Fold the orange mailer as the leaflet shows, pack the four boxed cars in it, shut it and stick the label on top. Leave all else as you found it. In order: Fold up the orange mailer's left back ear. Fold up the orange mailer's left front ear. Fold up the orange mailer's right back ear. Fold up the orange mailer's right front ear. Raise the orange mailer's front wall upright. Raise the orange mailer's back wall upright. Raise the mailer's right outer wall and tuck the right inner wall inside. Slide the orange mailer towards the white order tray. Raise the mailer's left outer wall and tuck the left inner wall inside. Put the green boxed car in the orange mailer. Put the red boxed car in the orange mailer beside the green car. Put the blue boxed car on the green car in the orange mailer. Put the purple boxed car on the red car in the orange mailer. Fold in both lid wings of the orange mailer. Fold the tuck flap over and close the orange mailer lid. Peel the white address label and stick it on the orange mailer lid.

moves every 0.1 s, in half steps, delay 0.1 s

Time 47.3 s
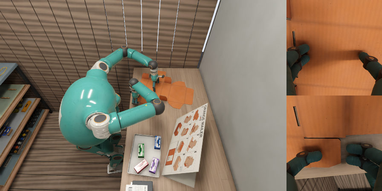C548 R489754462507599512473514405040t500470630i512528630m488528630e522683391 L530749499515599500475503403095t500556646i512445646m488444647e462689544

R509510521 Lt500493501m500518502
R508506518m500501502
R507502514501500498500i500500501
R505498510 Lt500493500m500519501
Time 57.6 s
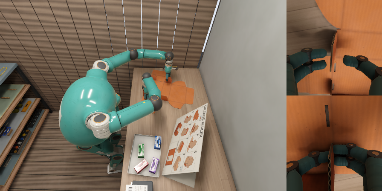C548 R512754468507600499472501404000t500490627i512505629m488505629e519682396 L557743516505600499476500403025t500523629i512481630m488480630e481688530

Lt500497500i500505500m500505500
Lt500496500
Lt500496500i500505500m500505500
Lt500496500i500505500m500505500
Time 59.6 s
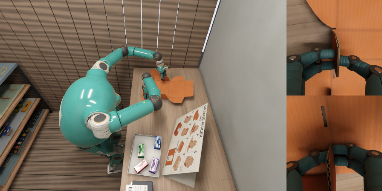C548 R512754468506600499474501404000t500489628i512504629m488506629e519682396 L549743519535594493477501403000t500510629i512494631m488494630e458688546

L479510503494502482500
L477514502495502490500
L477518502e475490510
L482520500
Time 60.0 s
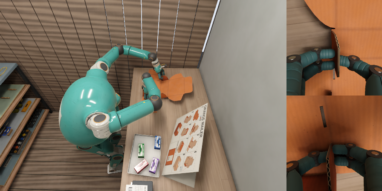C548 R512755468506600499474501404000t500489628i512504629m488506629e519682396 L546743519544589490476501403000t500510629i512493630m488495630e450686549

hold
hold
hold
L490520505497490495500
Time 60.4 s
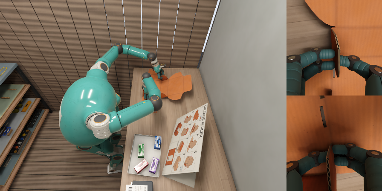C548 R512755468506600499474501404000t500489628i512504629m488506629e520682396 L546743519545589490478501403000t500510629i512494630m488495630e450686549

L491522511496478486500
L485522514497484482500
L481522510496494480500
L478524510496498483500
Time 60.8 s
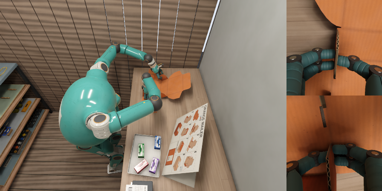C548 R512755468507600499474501404000t500489628i512504629m488506629e520682396 L544743521558581493487501401000t500510628i512495630m488494630e442684551

L477524512496500489500
L477526512498500499500
L478526510
L484522507500498506500
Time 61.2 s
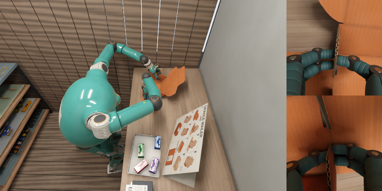C548 R512755468507600499474501404000t500489628i512504629m488506629e520682396 L540744522563578491486500401000t500510628i512495629m488494631e436681552

hold
hold
hold
L492520506501500508500
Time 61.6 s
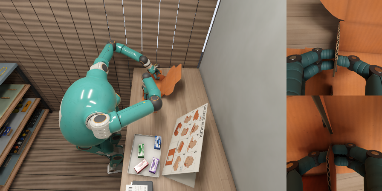C548 R512755468507600499474501404000t500489628i512504629m488506629e520682396 L539745522562578491486500401000t500510628i512495629m488494631e436681552

L489522506501500514500
L485524505503498518500t500489493i500510495m500511492
L485526505503498518500
L485530505501500517500
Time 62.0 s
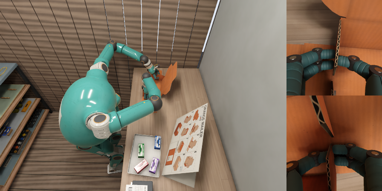C548 R512754468507600499474501404000t500489628i512504629m488506629e520682396 L537747522554584493486500401000t500510628i512495629m488494631e438681552

L485532505501500517500
L488536505501498514500
L490538505499500510500
L493530505500500506500
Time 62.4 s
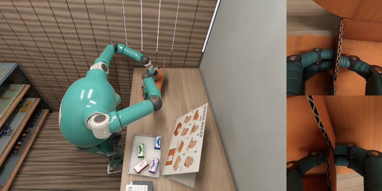C548 R512754468507600499474501404000t500489628i512504629m488506629e520682396 L535751523548587493486500401000t500510628i512495629m488494631e439683552

hold
L496524505t500489494i500509496m500512491
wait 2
L499520504
L500516503499498502500
L502514504498498496500
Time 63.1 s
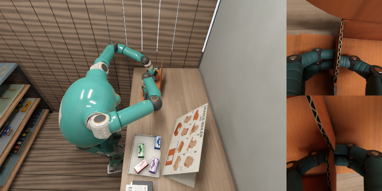C548 R512754468507600499474501404000t500489628i512504629m488506629e520682396 L535751523548587494486501401000t500510628i512495629m488494630e439683552

L502514504497498492500
L502514507495498478500
L503514508496498462500
L503516508496498462500
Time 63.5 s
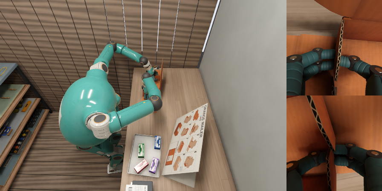C548 R512754468507600499474501404000t500489628i512504629m488506629e520682396 L535751523560580492486500401000t500511628i512496630m488495629e433682553

L502518507495498469500
L502522507495498478500t500487492i500508494m500509496
L499532507496498483500
L499536507
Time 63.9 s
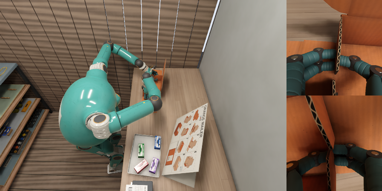C548 R512755468507600499473501404000t500489628i512504629m488506629e520682396 L535749522573568490485501401000t500511629i512497630m488496628e429681553

hold
hold
R503512500t500508496i500494497m500493498
R503504500t500503499i500498499m500497499
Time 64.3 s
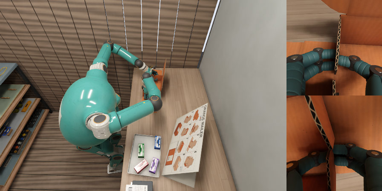C548 R512754468507600499473501404000t500489628i512504630m488506629e520682396 L535750522573568491484504401000t500511629i512497630m488496628e429681553

R502502501t500499500i500501500m500501500
R502498501498500499500t500498500i500502500m500502500
R499474504498494493500t500496500i500503500m500504500 L499536504
R498446506496490486500t500496500i500504499m500505499
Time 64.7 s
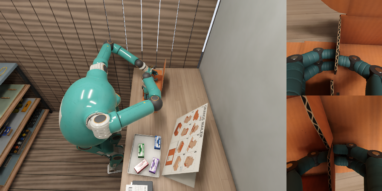C548 R512753467507600498473500404002t500487628i512506630m488507629e520680396 L535750523572568491484504401000t500511629i512496630m488496628e429681553

R499430507496488480500t500488501i500516500m500514501
R500434500496488483500t500484502i500519501m500518502
R499448473498490487500t500488502i500517501m500516502
R500464445499492489500
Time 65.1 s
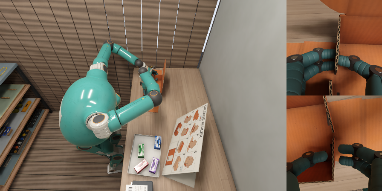C548 R512738465521598497483501401034t500472630i512523631m488523631e520669396 L535749523573568491485504401000t500511629i512496630m488496628e429681553

R501482422502496494500
R502502412504498501500
R505522412508498509500t500500499
R505538417511498518500e531526387
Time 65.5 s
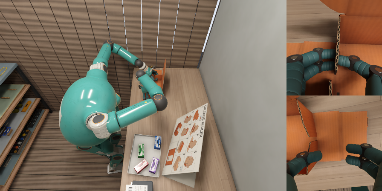C548 R512736449523597501486504401040t500471630i512528631m488528631e527667377 L535749523573568491485504401000t500511629i512496630m488496628e429681553

R506550429516498524500e523540385
R506554441518498526500
R505536467510500516500
R502512491
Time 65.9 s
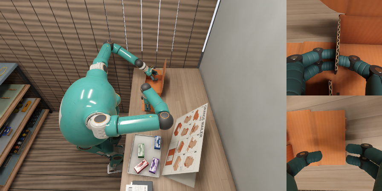C548 R513747434506599513485514402040t500471629i512528631m488528631e530676356 L535750523572568491485504401000t500511629i512496630m488496628e429681553

hold
hold
hold
hold
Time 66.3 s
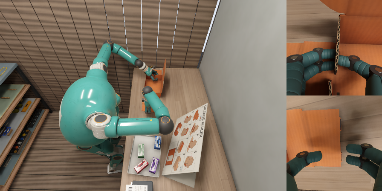C548 R512747434506599513485514402040t500471629i512528631m488528631e530676356 L535750523572568491485504401000t500511629i512496630m488496628e429681553

R500502506
hold
hold
hold
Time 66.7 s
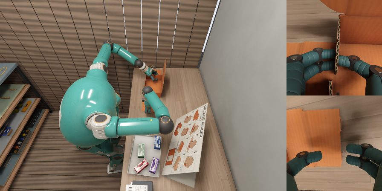C548 R512747434506599513485514402040t500471629i512528631m488528631e530676356 L535750523572568491485504401000t500511629i512496630m488496628e429681553

R506524505500498500500 L500536500491496492500t500484489i500512492m500511494
R510544506500496500500 L500536500493496496500t500483488i500513491m500512493
R509542505 Lm500513493
R505528504 L502532504495498490500t500483488
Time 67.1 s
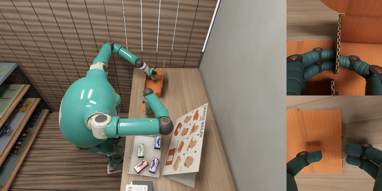C548 R514754435505599513487514402040t500471629i512528631m488528631e530680356 L535750523570571491486501401000t500511629i512496630m488496629e430681553

R504514511 L502532504
R504508520
R505508525
R505508522
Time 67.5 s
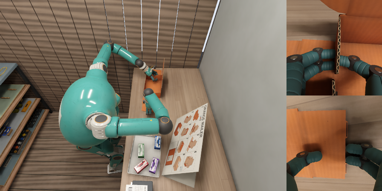C548 R514754437505599512487513402041t500471629i512528630m488529629e530681359 L535750523570571491486501401000t500511629i512496630m488496629e430681553

R504504517m500500502
R502500513m500498502
R504494511
R504486511i500496500m500495501
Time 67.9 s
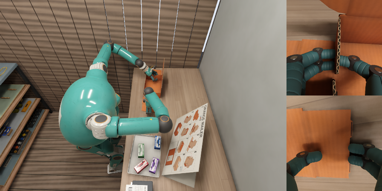C548 R514753438505599512487513402044t500471629i512532631m488532631e530681360 L535750523570571491486501401000t500510629i512496630m488496629e430681553

R502480513i500494499m500494500
R502474513501500498500m500493499
R503470518i500492497m500492498
R503466524501500498500i500491497m500491498
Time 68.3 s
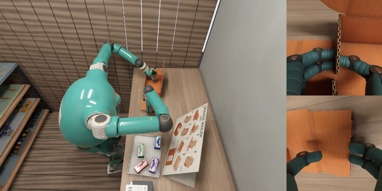C548 R514748439506599512487513402045t500471629i512532632m488533632e530678361 L535750523570571491486501401000t500510629i512496630m488496629e430681553

R505462534503500497500m500490497
R505462544501500496500i500490497m500489497
R507466556501500496500i500489496m500488497e494474547
R508476565503500497500i500489497m500488498
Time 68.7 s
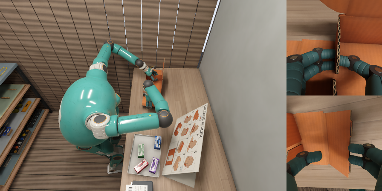C548 R515739445508599512487513402041t500471629i512529630m488530629e529672367 L535750523570571491486501401000t500510629i512496630m488496629e430681553

R509490569503500497500m500490499
R507500559i500498500m500494502
R501500511i500504502m500499503
R494500461i500506502m500502503
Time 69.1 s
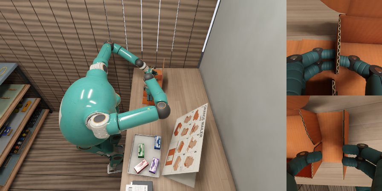C548 R516737455510599512488513402033t500471629i512522629m488519628e528671375 L535750523570571491486501401000t500510629i512496630m488496629e430681553

R494508434503502500500i500506502m500504503
R495518429504500498500m500505503
R495530438507500498500m500506501
R495542451511500499500
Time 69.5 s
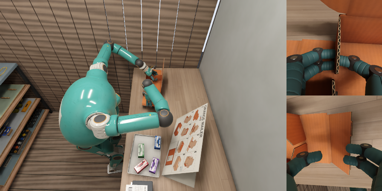C548 R515741440511598516488517402038t500471629i512528631m488524631e530673360 L535750523570571491486501401000t500510629i512496630m488496629e430681553

R497550479511498499500
R503550508507498498500
R508540543504500498500e500522534
R511526564501500496500
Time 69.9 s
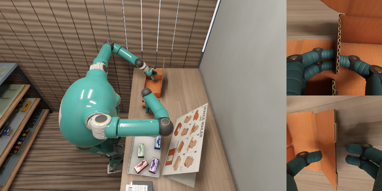C548 R515750441512597523489524404040t500471629i512528631m488527631e530680358 L535750523570571491486501401000t500510629i512496630m488496629e430681553

R511512570504500493500
R510502559506500490500
R509488542512498489500
R508472528518496489500
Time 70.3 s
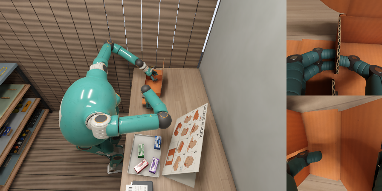C548 R517750453519594529492531405041t500471629i512530631m488529631e529681367 L535750523570571491486501401000t500510629i512496630m488496629e430681553

R507460522520496486500m500500499
R509454526519496484500i500497499
R511454536507498485500m500498499
R513456546495502488500i500495498m500496499
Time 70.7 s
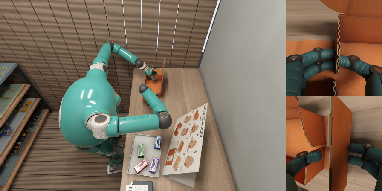C548 R518740458529589537497539408043t500471629i512531630m488531630e529678367 L535750523570570491486501401000t500510629i512495630m488495629e430681553

R517462557479506490500m500495499
R519472564468508491500i500495500
R519480567464510493500m500497500
R517488563467512495500i500499501m500497501
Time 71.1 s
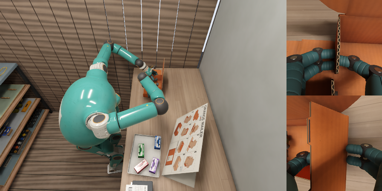C548 R522734470535592517494520402039t500471629i512526630m488528630e523669389 L535750523570571491486501401000t500510629i512496630m488495629e430681553

R510494538481508497500i500501501
R504498514i500502500
Ri500502500
Rm500495499
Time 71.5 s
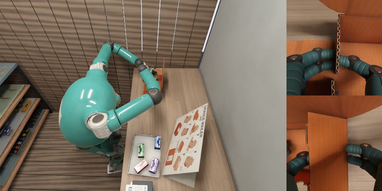C548 R523733474537593508491512401041t500471629i512528630m488530631e519668397 L535750523570571491486501401000t500510629i512496630m488495629e430681553

hold
hold
R500500476493502502500t500497500i500503500m500497498
R495500448487506502500
R492496435488506505500m500500499
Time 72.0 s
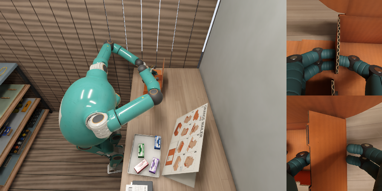C548 R522733468537593503489507401042t500469629i512530630m488527630e520667395 L535750523570571491486501401000t500510629i512496630m488495629e430681553

R491488431489504509500m500501500
R490476438495502509500m500503500e519476450
R490464447500500506500
R492452454505498504500
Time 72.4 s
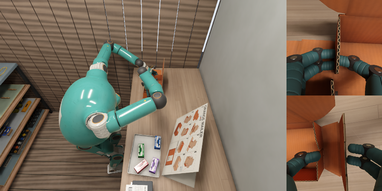C548 R519727454532595499487503401045t500468629i512531630m488529630e524662384 L535750523570571491486501401000t500510629i512496630m488495629e430681553

R494450455507498501500
R495474438514496499500
R495504420521492497500
R498532422525490495500
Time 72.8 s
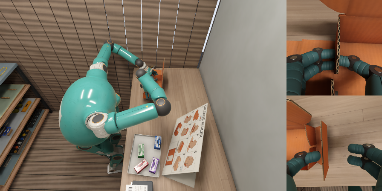C548 R517721440533594511491515402045t500468629i512531630m488530630e528660365 L535750523570571491486501401000t500510629i512496630m488495629e430681553

R501548443528490492500
R508562481526490491500
R514566515523492491500
R516544543513496490500e504540520
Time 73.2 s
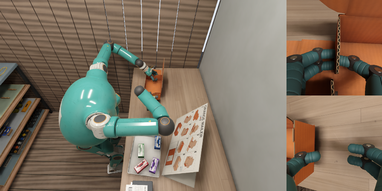C548 R519733434537587532500535406045t500468629i512531630m488530630e530672349 L535750523570571491486501401000t500510629i512496630m488495629e430681553

R517520563503498490500e503514555
R521504571498500490500e500502571
R521500571498500490500e497498571
R521500565498500490500
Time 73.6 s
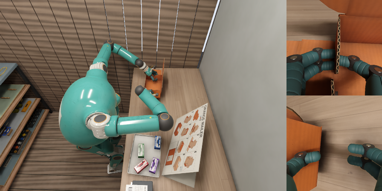C548 R523735448543584533503536407045t500468629i512531630m488530630e530673363 L535750523570571491486501401000t500510629i512496630m488495629e430681553

R520500562496502489500
R521502558496502489500
R523504556496500489500
R522506554496500489500
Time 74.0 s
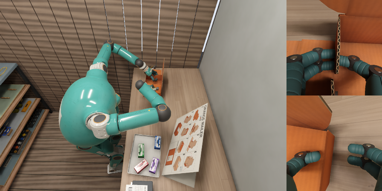C548 R527735461550581531506533406045t500468629i512531630m488530630e528673376 L535750523570571491486501401000t500510629i512496630m488495629e430681553

R518508550497502492500
R516514546497502495500m500501501
R514520541498502496500t500499502
R509528526497502497500t500498502
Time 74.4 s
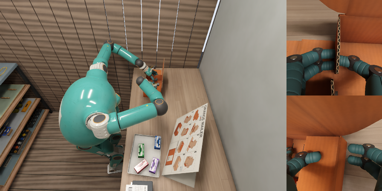C548 R531738471555578528506530405045t500469629i512531630m488531631e525675386 L535750523570571491486501401000t500510629i512496630m488495629e430681553

R504532511496502499500
R502524504
R502512501499500502500
hold
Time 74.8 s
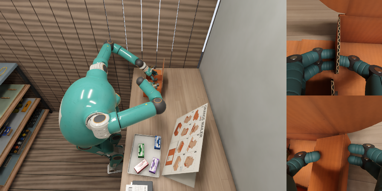C548 R531741472555579527505529404047t500467630i512531630m488531631e524678388 L535750523570571491486501401000t500510629i512496630m488495629e430681553

hold
R503508503487506502500t500499501i500496500m500496500
R505514504476512503500i500488500m500488499
R502516504479512503500i500488500m500488500
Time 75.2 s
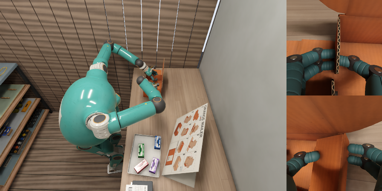C548 R531743471555582515499519402043t500466630i512526631m488526631e522677392 L535750523570571491486501401000t500510629i512496630m488495629e430681553

R500516500487508502500t500501500i500495500m500494500
R497518500494502498500t500509497i500498498m500498498
R500520500497500492500t500516494i500494496m500494496
R501520498499500489500t500520491i500489494m500489494
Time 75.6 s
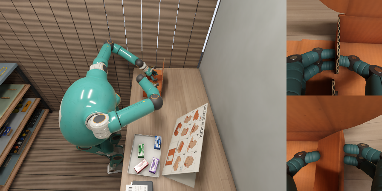C548 R531746470559580510497514401029t500475627i512521628m488521629e520678396 L535750523570571491486501401000t500510629i512496630m488495629e430681553

R500516497499500489500t500514494
R497514497496502486500t500512496i500487496m500487496
R497514497492504482500i500488497m500488497
R498516496482514484500t500511497i500488497m500488498
